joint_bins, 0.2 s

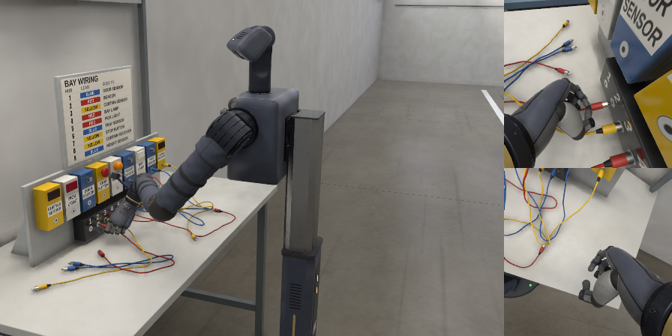R joints -34 66 42 110 78 -95 17, 312 -490 209, -50 21 -84, 84 -12 -53, 10, tips 18 29 107, 17 65 108, 6 43 75, -10 40 66, -22 39 60. L joints 39 3 -59 69 -1 -95 159, 600 58 32, 54 -18 -82, 7 -96 26, 0, tips 17 -36 106, 19 -55 108, 6 -45 66, -10 -42 59, -21 -41 54. Torso joints 831. Base. Camera -420 1534 803, 29 -91 -29, -95 -31 2

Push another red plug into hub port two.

128 128 128 128 128 128 128 28 128 128 128 128 128 128 128 128 128 128 128 128 128 128 128 130 126 129 123 128 130 127 0 128 128 128 128 128 128 128 128 128 128 128 128 128 128 128 128 128 128 128
